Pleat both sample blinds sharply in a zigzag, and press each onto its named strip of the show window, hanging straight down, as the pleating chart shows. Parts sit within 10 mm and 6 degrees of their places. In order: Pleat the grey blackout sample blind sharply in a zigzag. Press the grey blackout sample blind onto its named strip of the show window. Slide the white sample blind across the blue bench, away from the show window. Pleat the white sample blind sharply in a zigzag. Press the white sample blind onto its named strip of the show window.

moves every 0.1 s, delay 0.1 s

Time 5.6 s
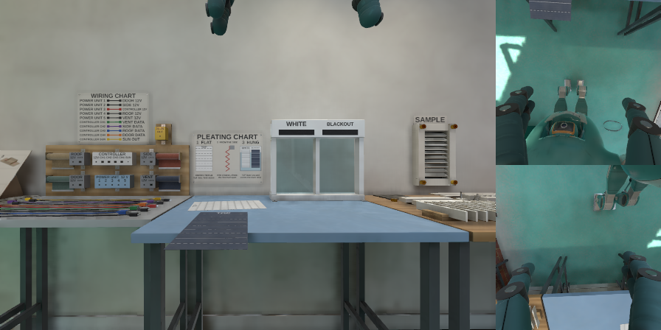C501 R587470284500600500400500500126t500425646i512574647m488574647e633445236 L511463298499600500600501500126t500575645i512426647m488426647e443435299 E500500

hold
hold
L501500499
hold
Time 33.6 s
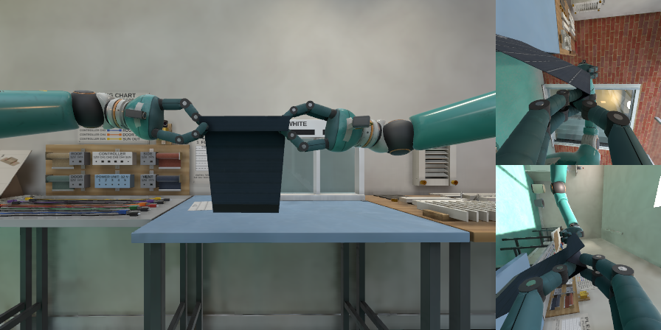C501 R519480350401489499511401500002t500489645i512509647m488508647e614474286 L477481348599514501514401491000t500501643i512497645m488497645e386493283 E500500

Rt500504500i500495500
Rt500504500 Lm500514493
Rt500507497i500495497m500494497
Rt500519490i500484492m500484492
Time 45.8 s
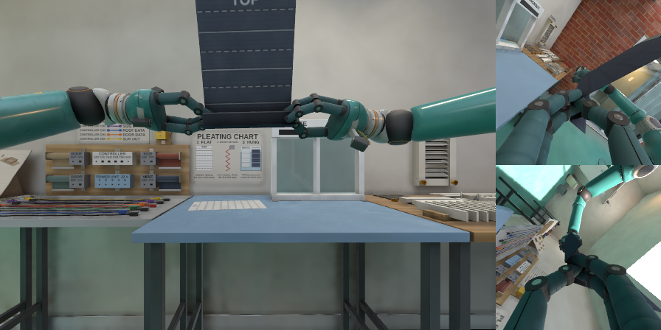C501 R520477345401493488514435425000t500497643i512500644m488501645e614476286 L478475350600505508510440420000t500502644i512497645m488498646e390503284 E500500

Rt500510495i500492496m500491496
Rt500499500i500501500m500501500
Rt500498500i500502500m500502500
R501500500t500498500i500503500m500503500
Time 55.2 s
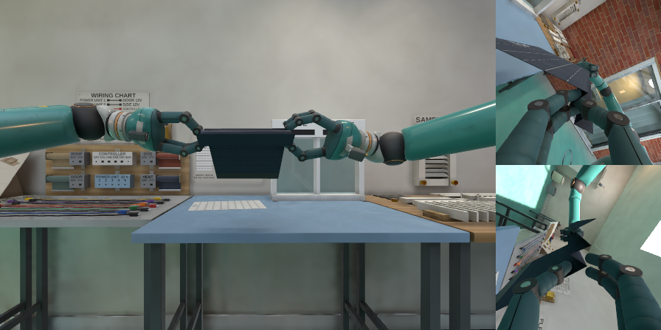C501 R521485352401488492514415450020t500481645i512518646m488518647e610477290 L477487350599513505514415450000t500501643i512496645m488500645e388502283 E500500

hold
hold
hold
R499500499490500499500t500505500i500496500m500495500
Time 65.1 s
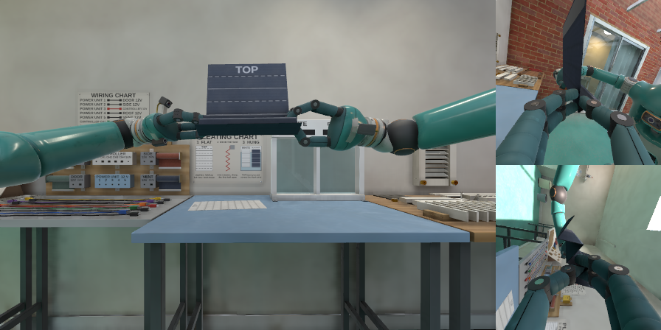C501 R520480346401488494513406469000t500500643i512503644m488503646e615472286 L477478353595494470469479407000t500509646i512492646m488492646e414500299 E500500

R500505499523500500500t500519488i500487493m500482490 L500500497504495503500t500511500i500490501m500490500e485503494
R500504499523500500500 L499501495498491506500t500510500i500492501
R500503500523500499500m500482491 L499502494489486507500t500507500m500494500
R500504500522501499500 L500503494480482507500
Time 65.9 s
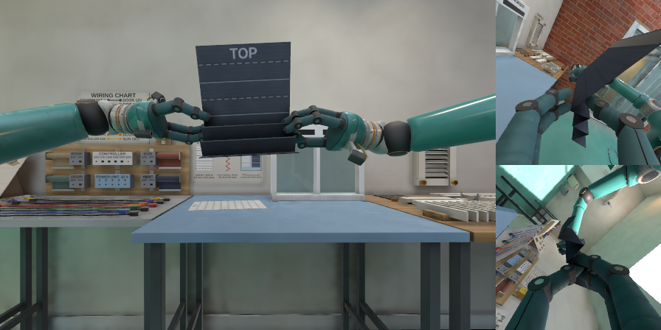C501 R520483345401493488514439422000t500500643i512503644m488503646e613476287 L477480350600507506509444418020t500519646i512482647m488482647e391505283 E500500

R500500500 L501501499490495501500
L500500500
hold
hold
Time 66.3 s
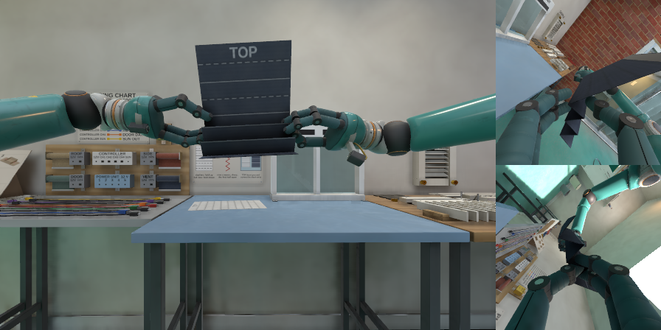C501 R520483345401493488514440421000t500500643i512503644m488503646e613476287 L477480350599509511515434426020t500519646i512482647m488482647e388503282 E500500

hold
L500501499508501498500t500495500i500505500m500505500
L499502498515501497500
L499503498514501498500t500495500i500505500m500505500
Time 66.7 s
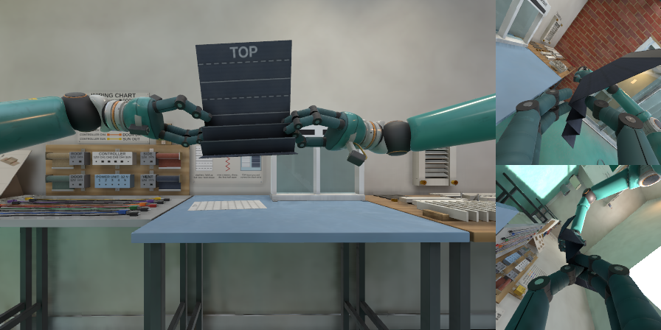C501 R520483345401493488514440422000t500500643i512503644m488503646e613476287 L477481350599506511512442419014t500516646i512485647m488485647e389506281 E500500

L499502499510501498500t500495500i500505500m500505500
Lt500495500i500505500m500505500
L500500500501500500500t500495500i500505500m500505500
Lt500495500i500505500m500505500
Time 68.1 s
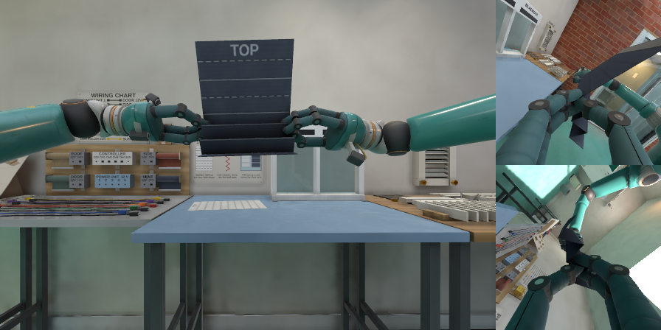C501 R520483345401493488514440422000t500499643i512503644m488503646e613476287 L477481349599504511511450414000t500502644i512497645m488497645e390509281 E500500

Rt500499500i500501500m500501500 Lt500477484i500520488
R501500500t500498500i500502500m500502500 Lt500476484i500521488m500519490
Rt500497500i500503500m500503500 Lm500519489
Rt500496500i500504500m500504500 Lt500475483i500522487m500520489
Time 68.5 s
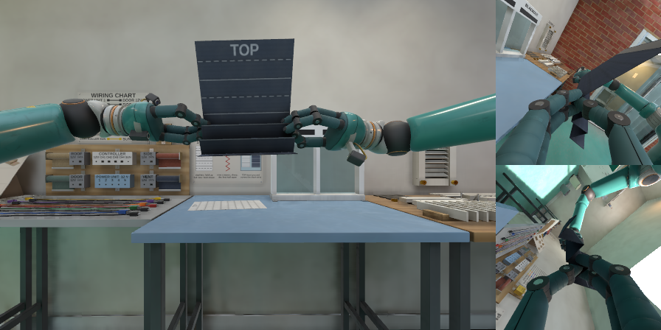C501 R520483345401493488514440422000t500498643i512505645m488505646e613476287 L477481349599504511511450414000t500502644i512497645m488497645e390509281 E500500

Rt500484501i500516501m500515500 Lt500473480i500524485m500522487
Rt500475501i500524501m500522499
Rt500475501i500526501m500522499
Rt500489501i500512501m500511500
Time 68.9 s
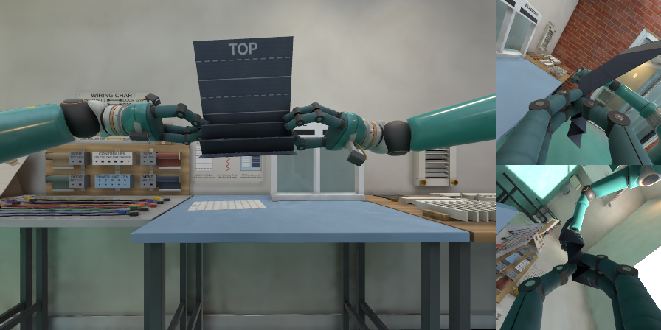C501 R520483345401493488514440421024t500480644i512521646m488520646e613476287 L477481349599504511511450414000t500502643i512498645m488498645e390509281 E500500

Rt500499501i500499501m500501501
Rm500496501
R500500500
R501500500i500497500
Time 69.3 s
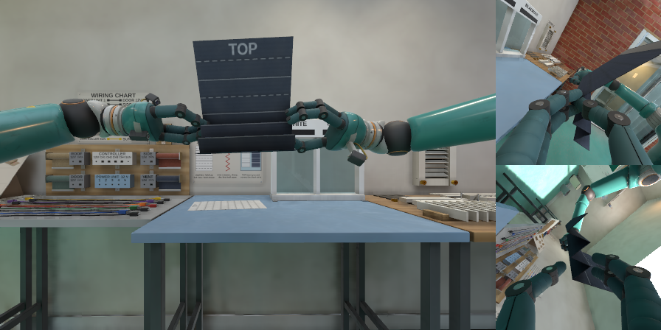C501 R520483345401493488514440422034t500474645i512526647m488525647e613476287 L477481349599504511511450414000t500502643i512498645m488498645e390509281 E500500

R503500500t500501500
R507500500
R512499500501500500500
R514496500505501499500
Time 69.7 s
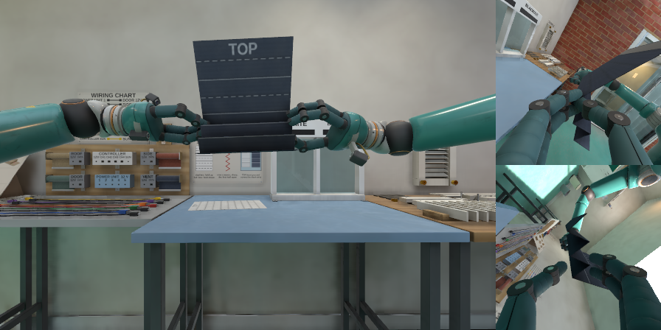C501 R522483345401493488514440421032t500475645i512524647m488524647e614476286 L477481349599504511511450414000t500502643i512498645m488498645e390509281 E500500

R513493501510503499500
R509488501518505498500e508490492
R505485502524506496500e508487491
R503482502526506496500e507488492
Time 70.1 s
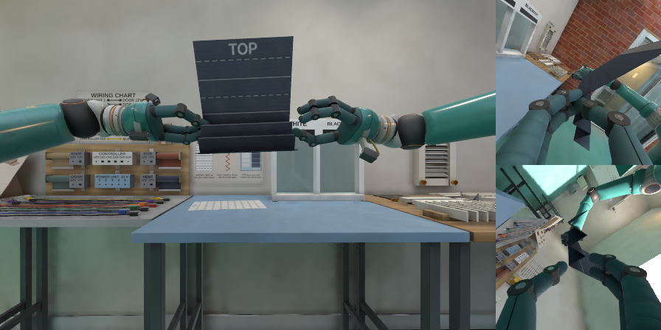C501 R527479346400497492508456410032t500475645i512524647m488524647e618472282 L477481349599504511511449414000t500502643i512498645m488498645e390509281 E500500

R502483502526506496500e506490493
R501487502521505497500
R502491501514504498500
R501497501506502499500
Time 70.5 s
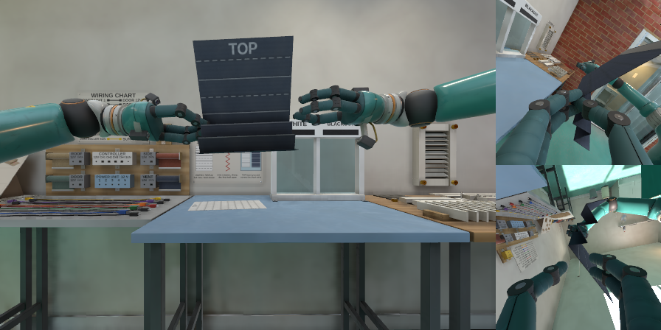C501 R527473347400503500499489401032t500475645i512524647m488524647e620469280 L477481349599504511511450414000t500502643i512498645m488498645e390509281 E500500

hold
R500500500500500500500 L500500500
hold
hold
R498498497512507501500t500504500i500496500m500495500
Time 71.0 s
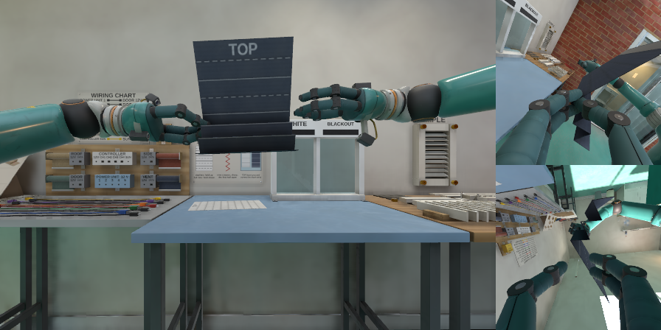C501 R528473347400504501498492400032t500475645i512524647m488524647e620469279 L477481349599504511511450414000t500502643i512498645m488498645e390509281 E500500

R496497494525514502500t500505500i500495500m500494500
R495495492532519502500t500505500i500495500m500494500
R494496492532519502500t500505500i500495500m500494500
R490498495520513501500t500505500i500495500m500494500
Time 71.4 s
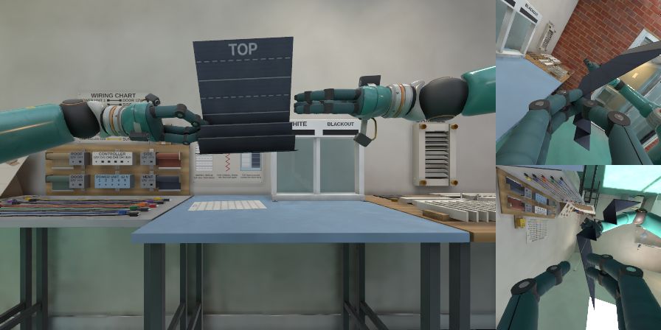C501 R525471345403494525474533409021t500481645i512519647m488518647e627473270 L477481349599504511511450414000t500502643i512498645m488498645e390509281 E500500

R488500499507505500500t500505500i500495500m500494500
R489500501t500505500i500495500m500494500 Lt500474481i500525484
R493500501t500505500i500495500m500494500
Rt500505500i500495500m500494500
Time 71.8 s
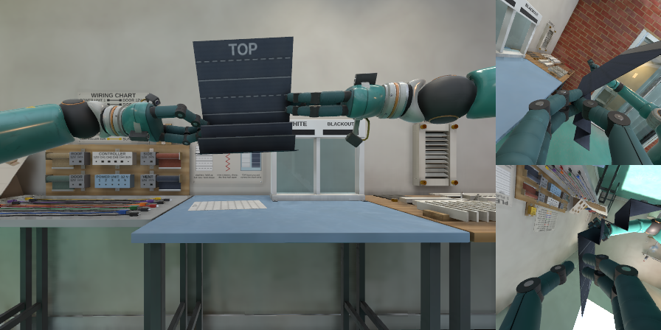C501 R521470345405492529470539413008t500487645i512513647m488511647e627476271 L477481349599504511511449414000t500502643i512498645m488498645e390509281 E500500

Rt500505500i500495500m500494500
Rt500505500i500495500m500495500
Rt500505500i500494500m500496499
Rt500506497i500495498m500494497
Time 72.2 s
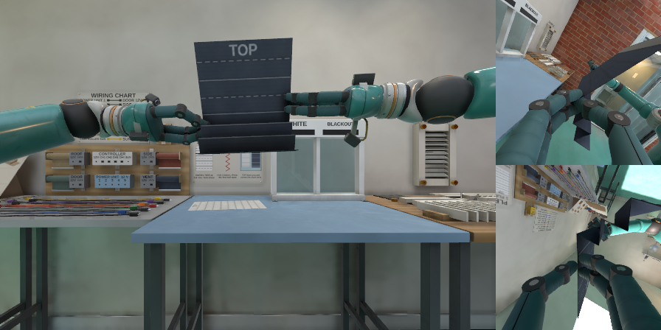C501 R521470345405492529470538413000t500491646i512508647m488507648e627476271 L477481349599504511511450414000t500502643i512498645m488498645e390509281 E500500

Rt500518490i500486493m500484492
R500500500497500500500t500529480i500478486m500475485
R500500501493500500500t500531478i500476485m500473484 L500501500
R500500503486500501500t500531478i500476486m500473484 L500502501
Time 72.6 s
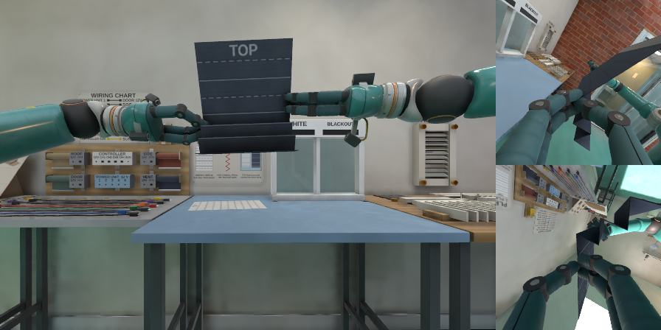C501 R521471345404494529471532410000t500493644i512506646m488505646e627474271 L477481349599504511511450414000t500502643i512498645m488498645e390509281 E500500

R500501505479501501500 L500502501499500500500
R500501507471501501500 L500502501
R500502508465500501500 L500503501499500501500
R500503509460500501500 L500504502
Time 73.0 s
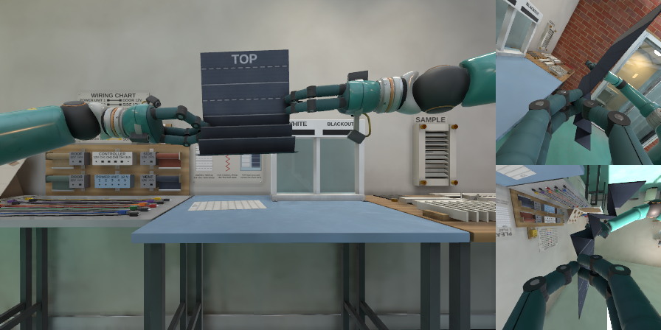C501 R521472348405505530470496405000t500498642i512502644m488502645e625465272 L477482350599504511512448415000t500501643i512498645m488499644e390509281 E500500

R498505508455500501500t500524483m500477486 L501503502499500501500t500475483i500525484m500519488
R497507509451500501500t500525482e482469513 L501504502
R497510509449500501500 L501504502499500501500
R497511509448500501500 L502504502498500501500
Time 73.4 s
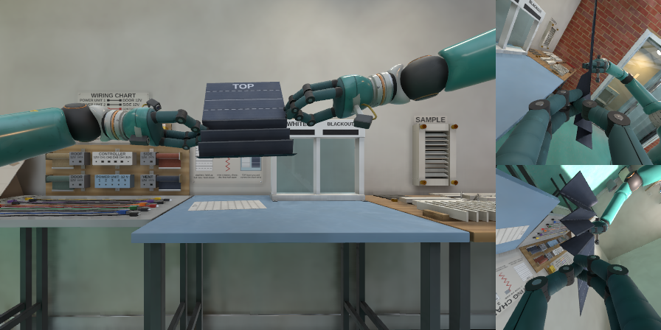C501 R522475352405523521469435431000t500498642i512501644m488501645e619453277 L476484351599506511513447416000t500501643i512498645m488499644e391509281 E500500

R497513508447500501500 L502504502
R496513506450500501500 L502504502499501501500
R496513504453499501500 L502504502498501501500
R496512502456499502500e474501522 L502503501
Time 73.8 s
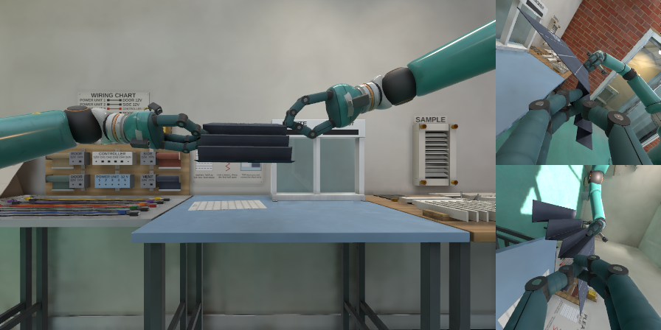C501 R522480355405532501468406493000t500498642i512501644m488501645e608450286 L476486352599508511513445418000t500501643i512498645m488499644e391508282 E500500

R496512501461500502500 L503503501499500500500
R496510500468500501500 L503502501
R495509499474499501500 L503501501
R493506499481499501500 L503501501500500500500
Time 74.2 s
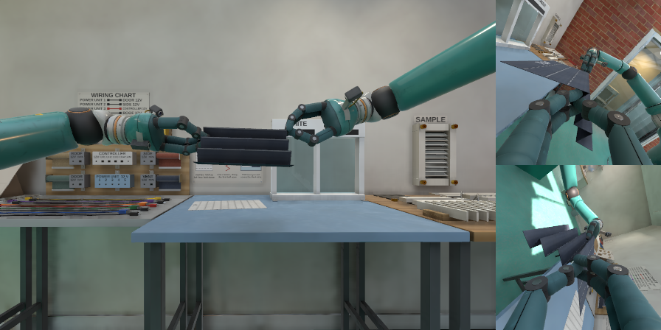C501 R523483355405529487469413539000t500498642i512501644m488501645e601451292 L476487353599508511514444418000t500501643i512498645m488499644e391508282 E500500

R490504499489499501500
R486502498495499501500 Lt500476484i500526483
R482502497498499501500
R482501497
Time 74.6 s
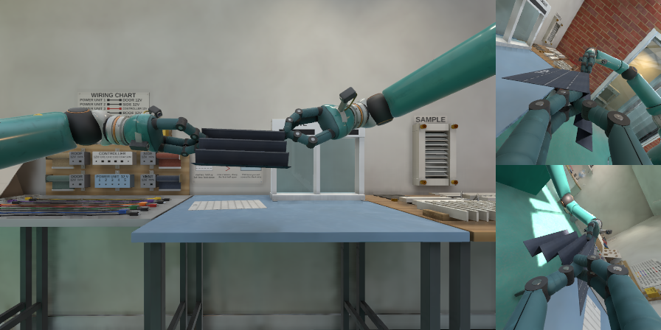C501 R521484355405528485469418548000t500498642i512501644m488501645e599452294 L475487353599509512515444418000t500501642i512498645m488499644e390508281 E500500

R482501497 Lt500474481i500523487m500521488
R484501497504499501500
R485500497508499501500
R486499497510498501500
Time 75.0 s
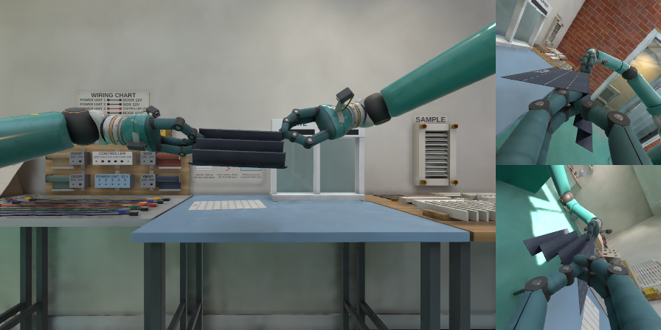C501 R520484356405528487469416543000t500498642i512501643m488501645e599452294 L474487353599509512515444418000t500500642i512498645m488498644e390508281 E500500

R486499497511498501500
L511500498
R486500496503499501500
hold
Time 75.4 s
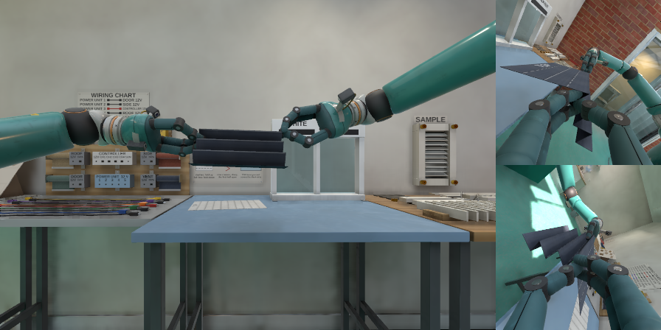C501 R520484356405530490469412535000t500498642i512501643m488501645e600451293 L474487353599509512515444418000t500500642i512498645m488498644e390508281 E500500

hold
R493501496504498501500t500524483
R500500496508498501500t500516490i500489494m500486492
R502499497512499501500t500498499i500504500m500503499
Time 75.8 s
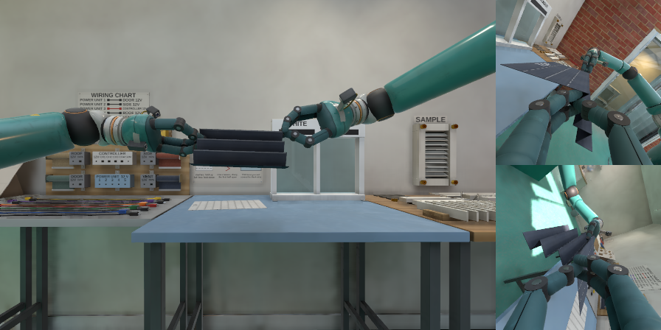C501 R521483355405530490468410530000t500498642i512501644m488501645e602451292 L475487353599509512515444418000t500500642i512498645m488498644e391508281 E500500

R500498498516500501500t500485503i500515503m500515502 L507499499
R498499498516500500500t500482504i500516503m500516502e507497495
R498499499516499501500t500481505
R497500498520497505500t500485504
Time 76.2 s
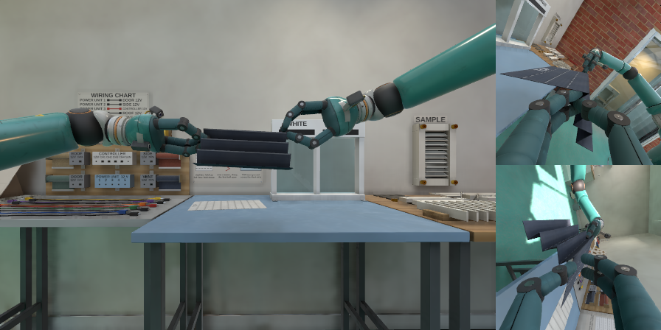C501 R522482355405531497469405509015t500484645i512516646m488515646e606451289 L476487353599509511514444418000t500501642i512498645m488498644e391508282 E500500

R498503497526495509500t500491502
R500504497535494514500t500501500
R501504497543492518500t500504499e509535501
R501505497545492519500t500505499e502536506
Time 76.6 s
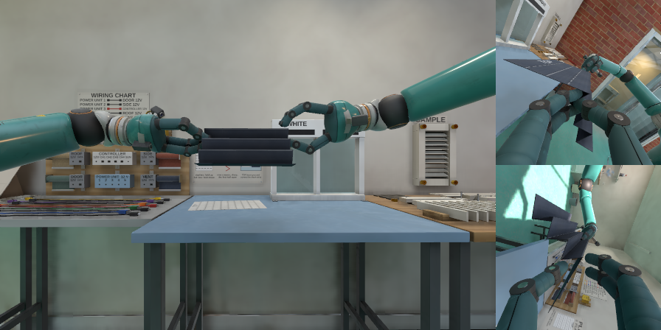C501 R521484354401512498490409460023t500478646i512518647m488517647e610462288 L477487353599508511514444418000t500501642i512498645m488499644e391509282 E500500

R500504498542492518500
R499504499532494514500
R500502499521496509500
R500500499511498505500
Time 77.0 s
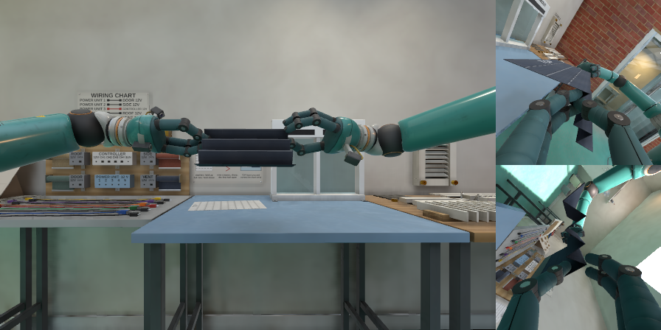C501 R521484353401493489513438423020t500481646i512518647m488518647e608473291 L477488353599508511514444418000t500501642i512498645m488499644e391509282 E500500

hold
hold
hold
hold
R498501500497501499500t500505500i500495500m500495500
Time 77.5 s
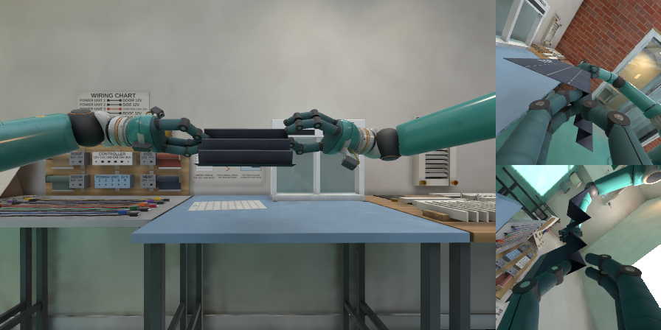C501 R521484353401491488515441421020t500481646i512518647m488518647e607474292 L477488353599508511514444418000t500501642i512498645m488499644e391509282 E500500

R497502500494502499500
R497502500494501499500t500505500i500495500m500495500
R498502500495501499500t500505500i500495500m500495500
Rt500505500i500495500m500495500
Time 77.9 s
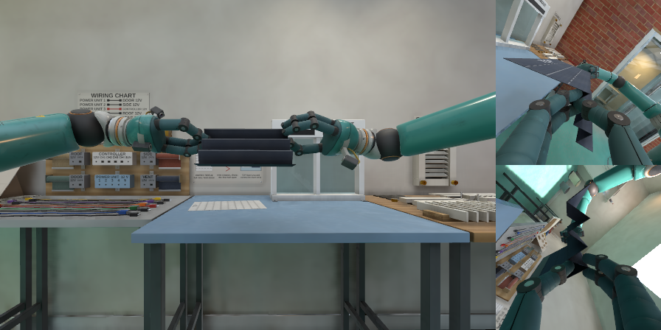C501 R520485353401492491512435425009t500486646i512513647m488512647e608474291 L477488353599508511514444418000t500501642i512498645m488499644e391509282 E500500

Rt500505500i500495500m500495500
Rt500505500i500495500m500494500
Rt500505500i500495500m500495500
Rt500505498i500496498m500496498
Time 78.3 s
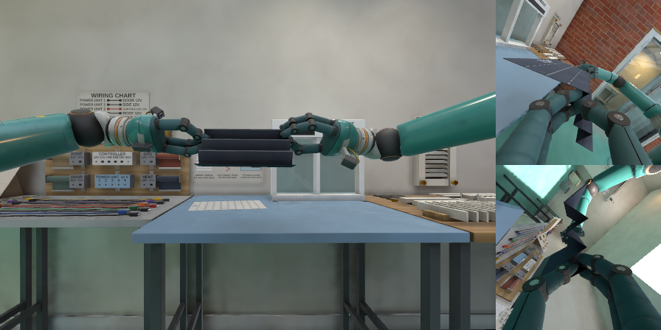C501 R520485353401492491512434426000t500492646i512507647m488507647e608474291 L477488353599508511514444418000t500501642i512498645m488499644e391509282 E500500

Rt500516492i500487494m500487494
Rt500524485i500480489m500480489
Rt500523486m500481490
hold
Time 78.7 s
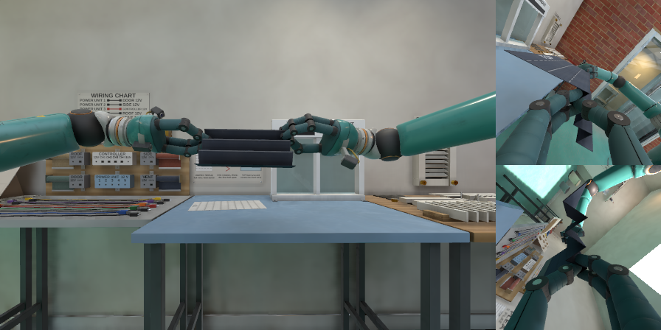C501 R520485353401492491512434426000t500497644i512503645m488503645e608474291 L477488353599508511514444418000t500501642i512498645m488499644e391509282 E500500

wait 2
Lt500486492i500512494m500511495
L499500500t500499500i500501500m500501500
Lt500501500i500499500m500499500
L499500500t500502500i500497500m500497500
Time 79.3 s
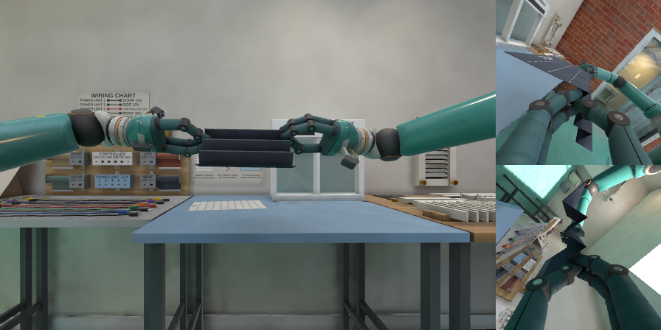C501 R520485353401492491512434426000t500497643i512503645m488503645e608474291 L477488353599508511514444418000t500502643i512497646m488498645e391509282 E500500

Lt500503499i500496499m500496499
Rt500521487i500483491m500482491 Lt500510500i500490500m500490500
Rt500524484i500480489m500480489 Lt500523501i500479500m500478501
Lt500526501i500478500m500476501
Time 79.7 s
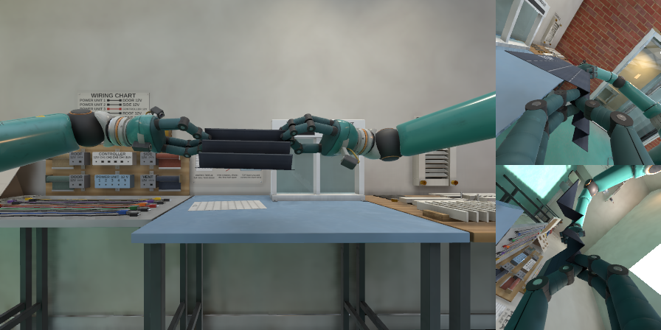C501 R520485353401492491512434426000t500497643i512503645m488503645e608474291 L477488353599508511514444418000t500508643i512490646m488492645e391509282 E500500

Lt500515502i500482500m500480501
Lt500504501i500495501m500494501
Lt500498501i500502501m500502501
hold
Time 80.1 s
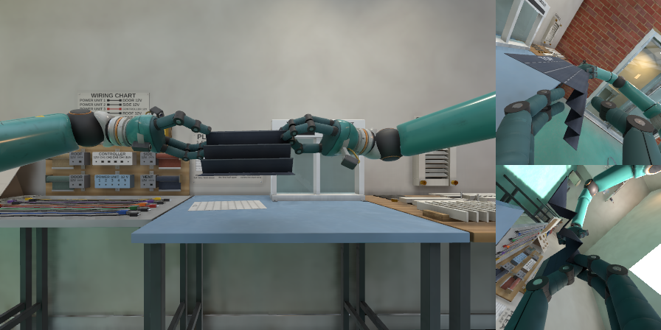C501 R520485353401492491512434426000t500497643i512502645m488502645e608474291 L476488353599508511514444418038t500527645i512472646m488472646e391509282 E500500

L499500500
L498500500t500499500m500502500
L495500500i500501500
L491500500
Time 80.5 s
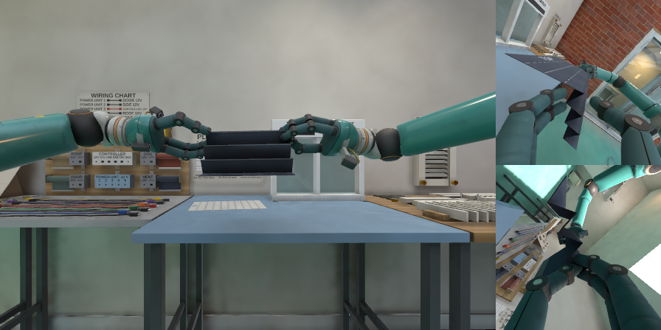C501 R520485353401492491512434426000t500497643i512502645m488502645e608474291 L476488353599508511514444418033t500525645i512476647m488476647e391509281 E500500

L487500502497501500500
L486498504492501498500
L488495508486502497500
L492494512478504496500
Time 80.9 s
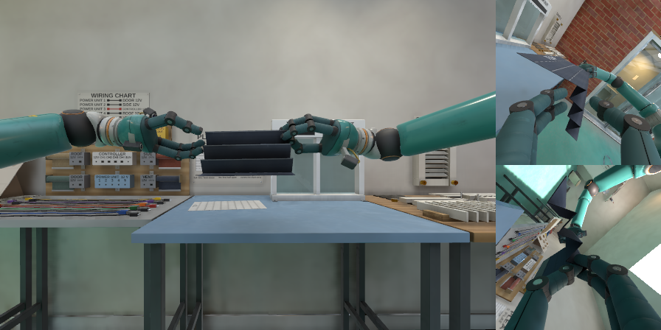C501 R520485353401492491512434426000t500497643i512502645m488502645e608474291 L470487354599507510512438423032t500525645i512476646m488476647e390507282 E500500

L496492514474505495500
L497492515473505494500
L496493513476504495500
L497495510482503496500
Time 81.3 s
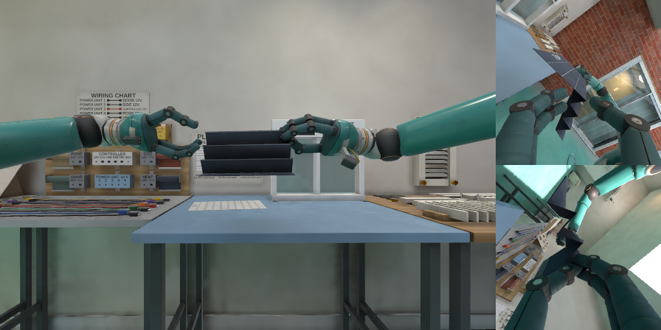C501 R520485353401492491512434426000t500497643i512502645m488502645e608474291 L468484360600502501502413451032t500525645i512476646m488476647e396502289 E500500

L498497506490502498500
L500499502496500499500
hold
L500500500500500500500
